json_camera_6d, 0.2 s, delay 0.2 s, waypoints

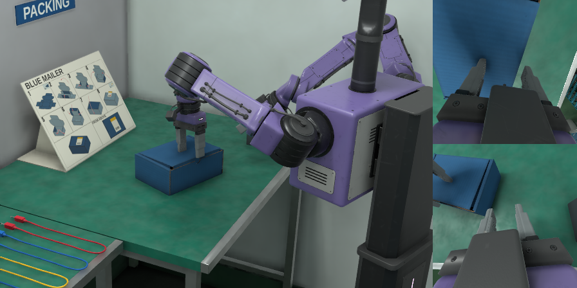R 86 -55 2110, -73 53 43, 32 -28 90, 38. L -76 18 2001, 3 94 34, 72 22 -66, 67. Base. Camera 929, 4 -91 -40
{"right": {"position": [0.086, -0.055, 2.110], "rotation": [-0.597, -0.801, -0.037, 0.322, -0.281, 0.904], "gripper": 0.038}, "left": {"position": [-0.076, 0.018, 2.001], "rotation": [0.697, -0.263, 0.667, 0.716, 0.217, -0.663], "gripper": 0.067}, "base": [0.000, 0.000, 0.000]}

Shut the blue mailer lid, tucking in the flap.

{"right": {"position": [0.097, -0.064, 2.116], "rotation": [-0.671, -0.741, -0.036, 0.210, -0.236, 0.949], "gripper": 0.038}, "left": {"position": [-0.075, 0.026, 2.005], "rotation": [0.696, -0.262, 0.668, 0.716, 0.185, -0.673], "gripper": 0.067}, "base": [0.000, 0.000, 0.000]}
